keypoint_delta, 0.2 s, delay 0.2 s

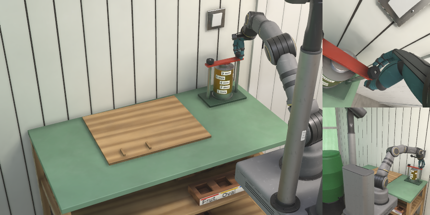R 317 903 1858, 1 100 -2, -21 2 98, 41, tips 13 13 105, 18 66 106, 3 67 106. Base. Camera 1096, 0 53 85, 100 1 0

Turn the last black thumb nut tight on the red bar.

R500496499543502533453500476t500500500i499500500m500500500
